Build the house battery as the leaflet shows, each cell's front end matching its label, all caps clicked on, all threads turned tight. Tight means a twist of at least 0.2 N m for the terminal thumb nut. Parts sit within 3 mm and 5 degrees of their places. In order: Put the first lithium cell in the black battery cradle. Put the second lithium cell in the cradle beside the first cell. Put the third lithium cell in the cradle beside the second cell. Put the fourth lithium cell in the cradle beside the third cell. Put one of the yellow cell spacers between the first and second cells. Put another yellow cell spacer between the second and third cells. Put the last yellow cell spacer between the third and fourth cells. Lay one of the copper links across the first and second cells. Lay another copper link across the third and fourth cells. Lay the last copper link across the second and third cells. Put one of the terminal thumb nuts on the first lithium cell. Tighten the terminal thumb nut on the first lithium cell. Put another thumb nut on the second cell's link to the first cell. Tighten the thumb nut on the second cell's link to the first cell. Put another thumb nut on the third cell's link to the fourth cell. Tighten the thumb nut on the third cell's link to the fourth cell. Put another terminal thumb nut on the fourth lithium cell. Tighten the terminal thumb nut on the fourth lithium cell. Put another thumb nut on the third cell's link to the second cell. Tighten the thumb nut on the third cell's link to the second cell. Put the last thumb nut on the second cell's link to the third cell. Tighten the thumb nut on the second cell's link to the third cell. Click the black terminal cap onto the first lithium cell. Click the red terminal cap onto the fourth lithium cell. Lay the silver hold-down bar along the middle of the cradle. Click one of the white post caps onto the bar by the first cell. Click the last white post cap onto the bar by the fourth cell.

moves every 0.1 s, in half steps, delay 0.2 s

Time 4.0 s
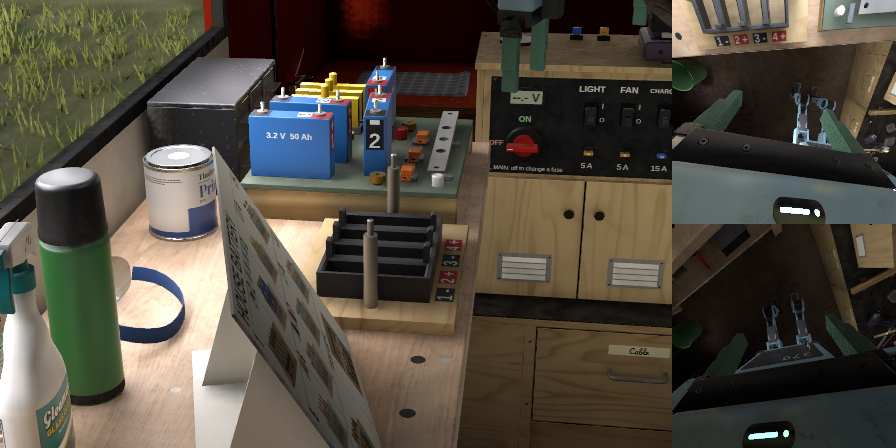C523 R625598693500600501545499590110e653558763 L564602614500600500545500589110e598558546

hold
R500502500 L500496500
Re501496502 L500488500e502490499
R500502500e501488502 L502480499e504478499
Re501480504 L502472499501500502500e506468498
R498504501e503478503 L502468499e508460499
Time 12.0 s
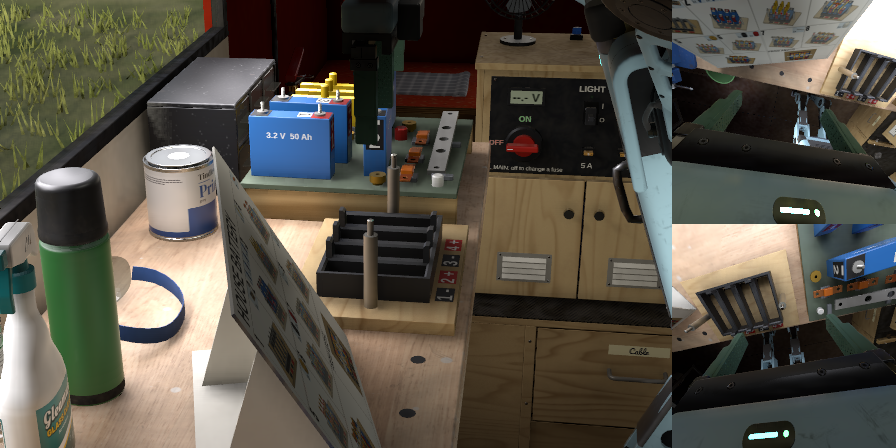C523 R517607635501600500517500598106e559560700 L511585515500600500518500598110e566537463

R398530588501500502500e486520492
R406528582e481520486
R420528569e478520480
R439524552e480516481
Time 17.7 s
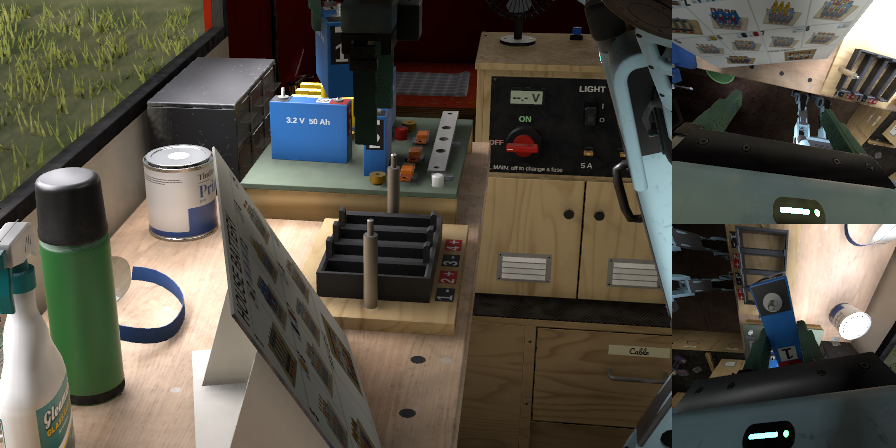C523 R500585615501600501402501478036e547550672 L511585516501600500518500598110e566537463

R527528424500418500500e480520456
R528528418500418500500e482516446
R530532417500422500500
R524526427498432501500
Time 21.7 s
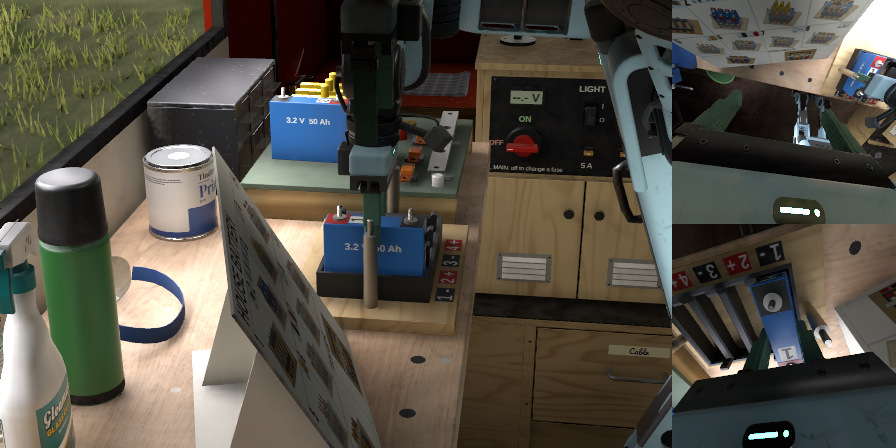C523 R512644581500600501484501401036e535581654 L511585515501600500518500598110e566537463

R503502501500500500500
hold
R500498500
R500488500
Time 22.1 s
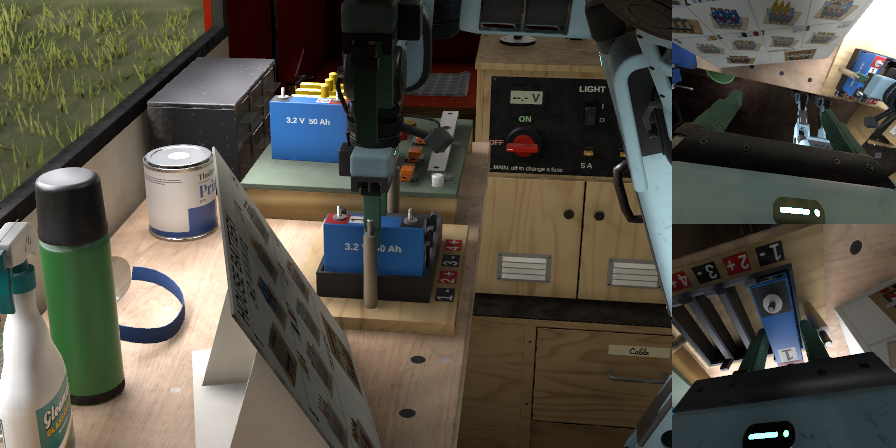C523 R512644581500600501484501401044e535582654 L511585515501600500518500598110e566537463

R500472500
R500446500
R501424502
R501422513500502500500e507454512
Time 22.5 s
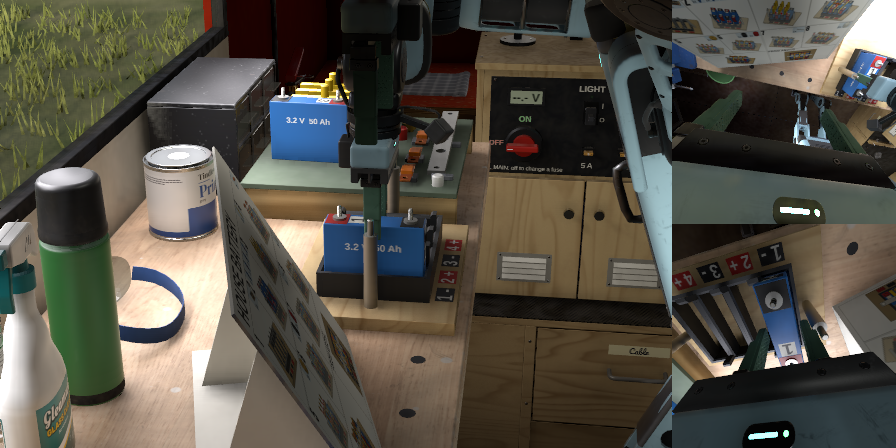C523 R512640581500600501484501401044e535580654 L511585515501600500518500598110e566537463

R501434531500508500500e510460531
R502456561500520500500e513472557
R503474588500534500500e518482579
R504488612500546500500e526494602
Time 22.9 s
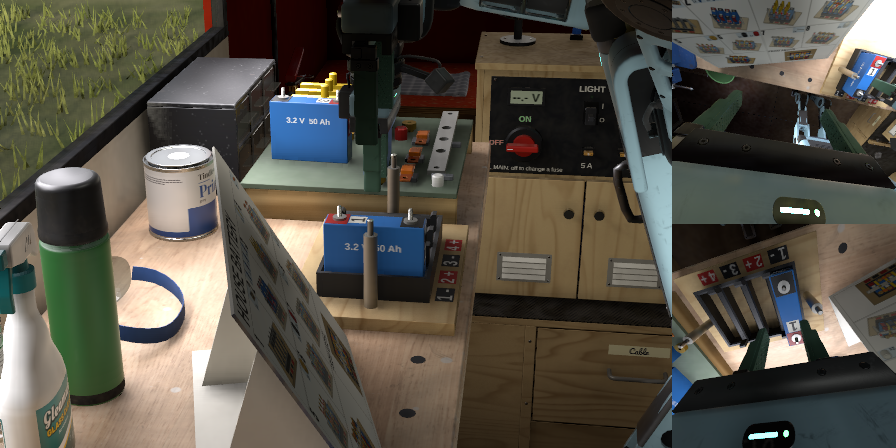C523 R513625585499600501480501402044e536572657 L511585515501600500518500598110e566537463

R503490626500554500500e538492611
R504494632499560498500e548494613
R503490633499566498510e557494608
R504494632499568498500e562500600
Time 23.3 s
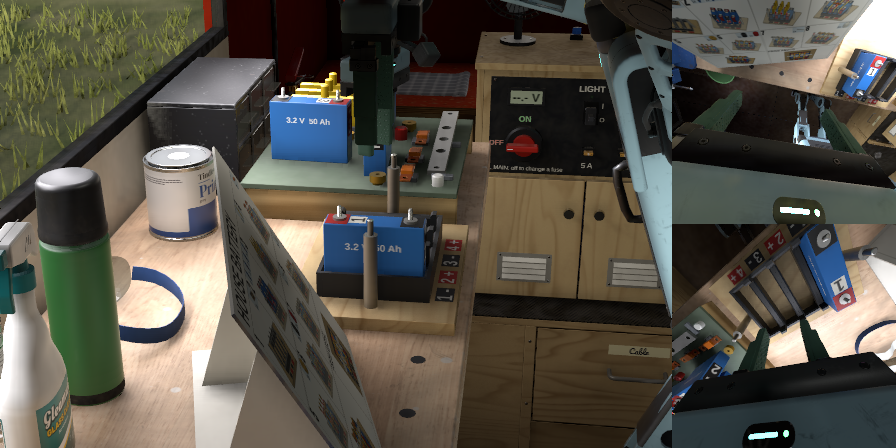C523 R513622610499600501447500415044e542569678 L511585516501600500518500598110e566537463

R504492632502568499500e570498594
R504492632502566499500
R503490633500564500500
R503494631499562498500
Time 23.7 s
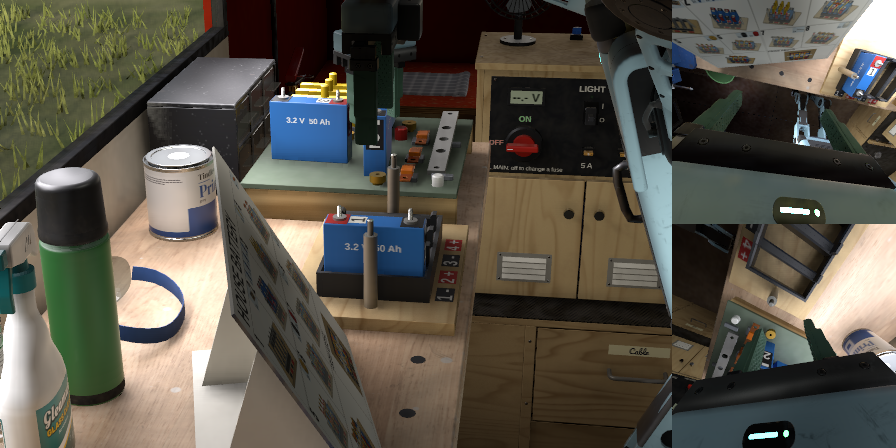C523 R514621638500600500412500452054e556569700 L511585516501600500518500598110e566537463

R504494628500558500500e572506556
R503494613502546499500e563502543
R502494595502534499500
R500500566500524500500
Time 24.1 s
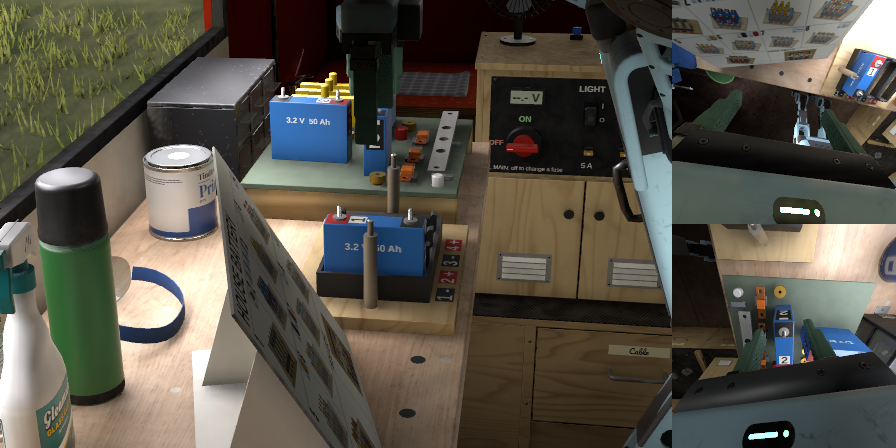C523 R515619666500600500400500494054e572571715 L511585516501600500518500598110e566537463

R501508543500516500500
R501512522
R500514509
hold
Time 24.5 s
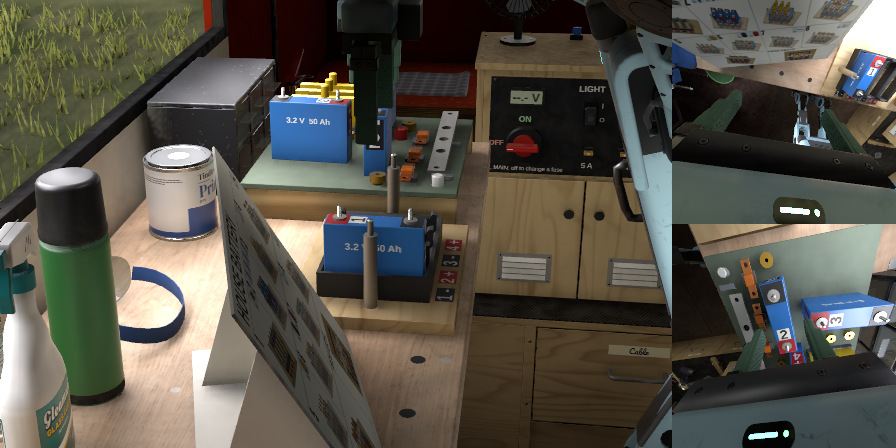C523 R515620679500600500401500510054e580573720 L511585516501600500518500598110e566537463

hold
R500500500
R500500500
hold
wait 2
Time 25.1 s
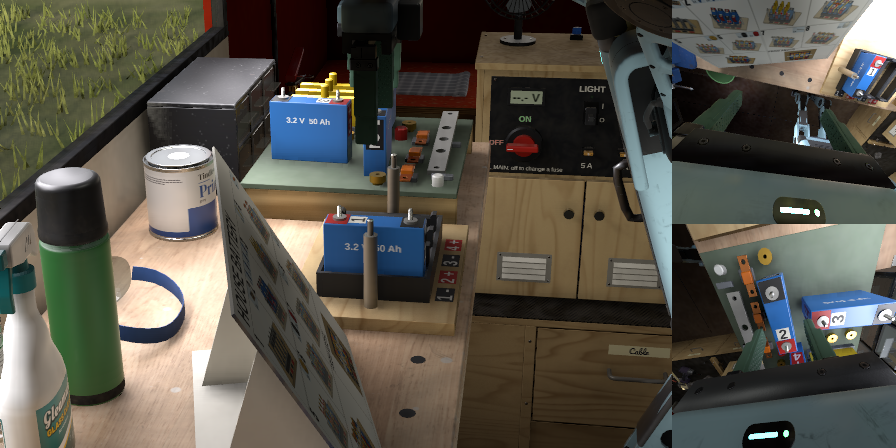C523 R516621680500600500401500510054e581573721 L511585516501600500518500598110e566537463

R502508499
R504518500
R507532501502502499500
R507542501
R505544502
R503540501
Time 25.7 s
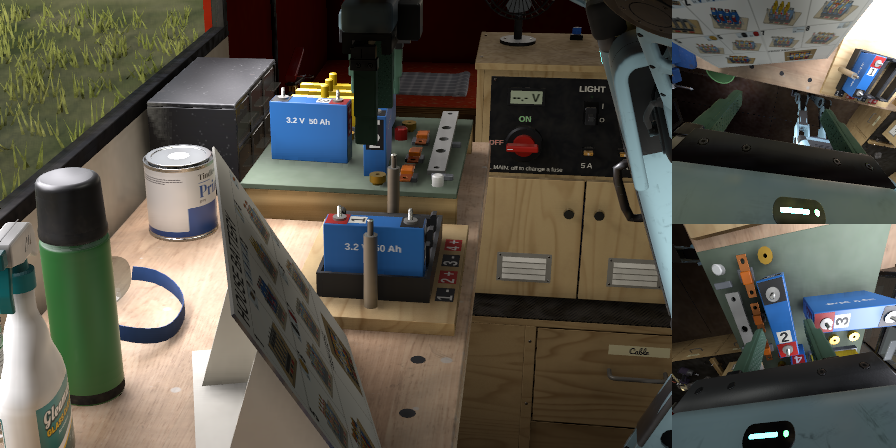C523 R516625680500600500401500511054e581575721 L511585515501600500518500598110e566537463

R500530500
R500520500500500500460e504500503
R500510500500500500460
R500502500500500500460
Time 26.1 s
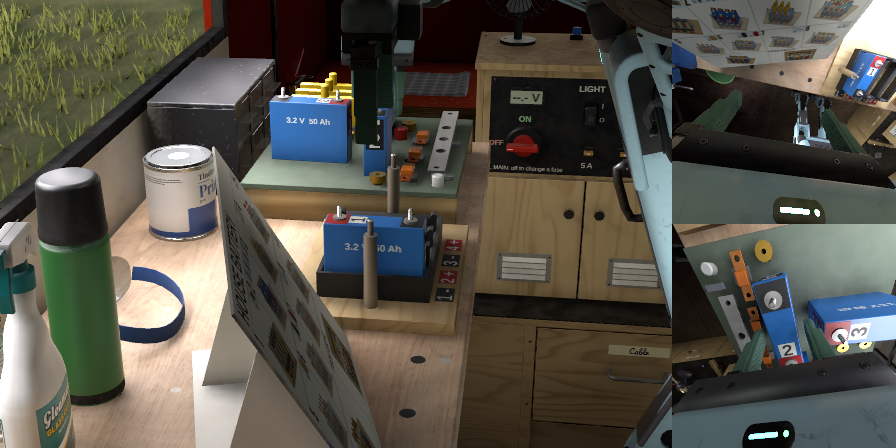C523 R517634680501600501401501511054e581578722 L511585516501600500518500598110e566537463

R500498500500500500463
hold
R500486500
R500470500
R499438498
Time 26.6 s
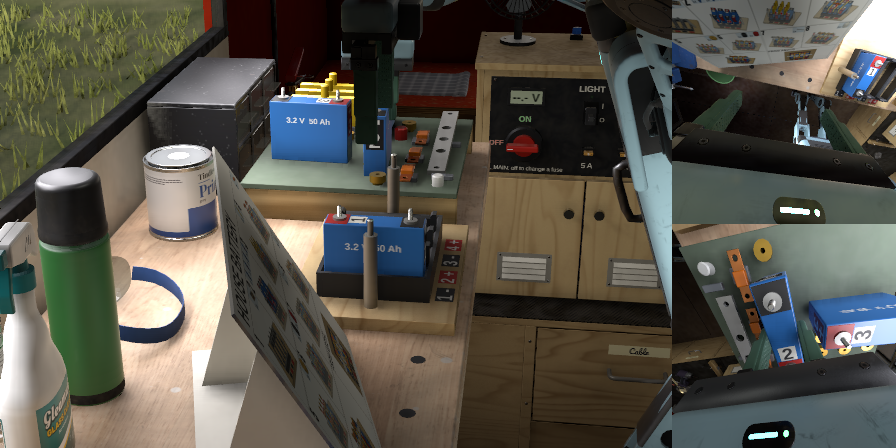C523 R517635680501600501401501511036e581578722 L511585516501600500518500598110e566537463

R500416496
R500410484499502503500
R500424470501508502500
R498448446500520500500e472468479
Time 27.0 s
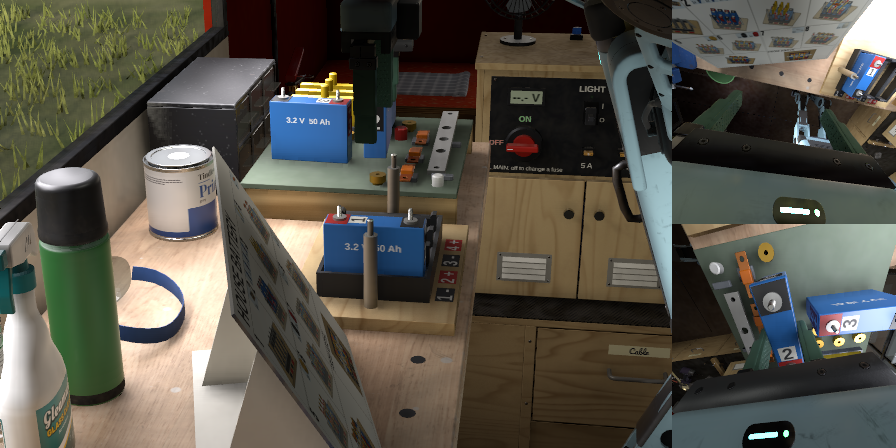C523 R517625680501600501401501511036e581575721 L510585516500600500518500598110e566537463

R497468424500536500500e461470471
R497476399500552500500e448470460
R498478380500564500500e440464449
R498482371500572500500e433464436
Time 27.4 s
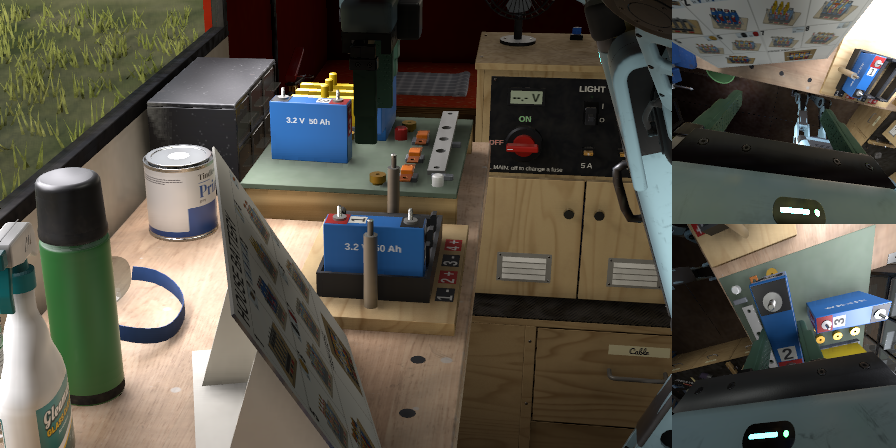C523 R517614669500600501403500526036e576569717 L510585516501600500518500598110e566537463

R498482368500578500500e434460427
R497478367498582501500e436460417
R497480369498582501500e441460409
R497482369500580500500e446462402
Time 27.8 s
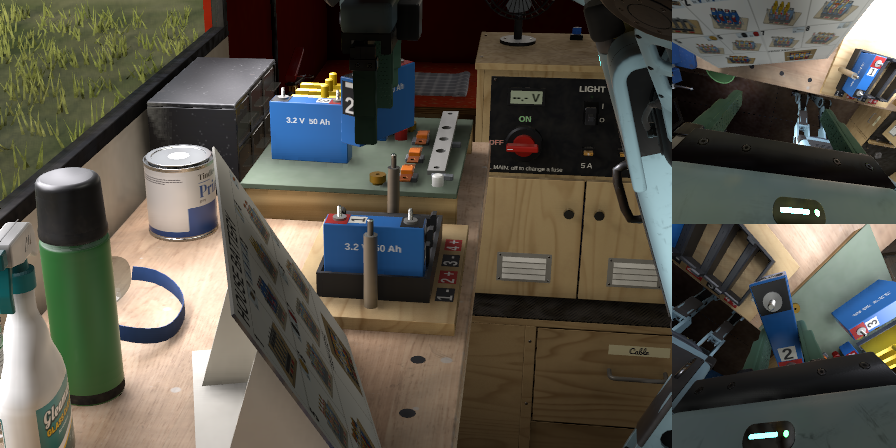C523 R516611643500600501430499571036e562561704 L510585516501600500518500598110e566537463

R498482371500576500500e454460395
R499482377498566501500e465466398
R498488394498556501500e474474407
R496498418498542501500e483482427
